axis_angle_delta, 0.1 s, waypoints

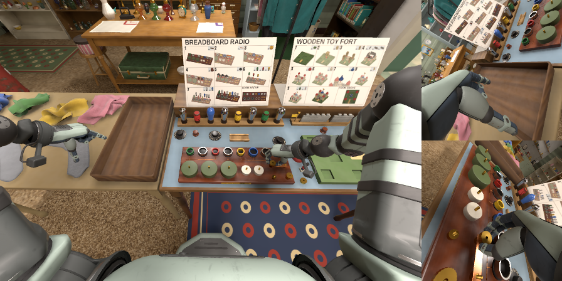R 447 -250 816, 0 0 -100, 50 87 0, 17, tips 12 24 104, 21 55 106, 5 53 105, -8 36 47. L 402 386 975, 0 0 -100, -86 50 0, 61, tips 12 11 103, 13 -89 104, 5 -36 62, -9 -34 55. Base. Camera 126 2 1397, 59 1 -80, 2 -100 0

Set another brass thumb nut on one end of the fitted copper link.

right position: 0.0 0.0 -0.1; rotation: 0.84 -0.50 -0.21 0.9; gripper: 0.3; thumb: 0.1 1.0 -0.2; index: -0.1 -0.7 -0.2; middle: 0.0 -0.4 -0.2; ring: 0.0 -0.1 0.1
left position: 0.0 0.0 0.0; rotation: -0.47 -0.04 -0.88 0.6; gripper: 6.1; thumb: 0.0 0.0 0.0; index: 0.0 -0.1 0.0; middle: 0.0 0.0 0.0; ring: 0.0 0.0 0.0
base: 0.0 0.0 0.1
